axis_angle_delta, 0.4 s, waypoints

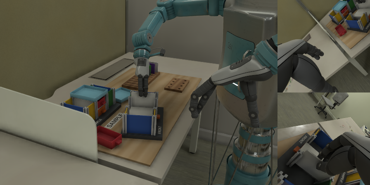R 435 -114 867, 0 8 -100, 21 97 8, 0, tips 14 42 124, 24 55 125, 6 55 124. L 329 362 1022, 0 0 -100, -87 50 0, 96, tips 15 12 123, 21 -106 124, 4 -106 125. Base. Camera 561 808 1278, -11 -91 -40, -99 11 2

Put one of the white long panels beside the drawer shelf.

right position: 0.0 -0.1 -2.6; rotation: 0.03 -0.70 -0.71 0.1; gripper: 0.0; thumb: 0.1 1.4 -0.5; index: -0.2 -0.8 -0.3; middle: -0.1 -0.6 -0.3
left position: 0.0 0.0 0.0; rotation: -0.35 0.93 0.08 0.1
base: 0.0 0.0 0.0
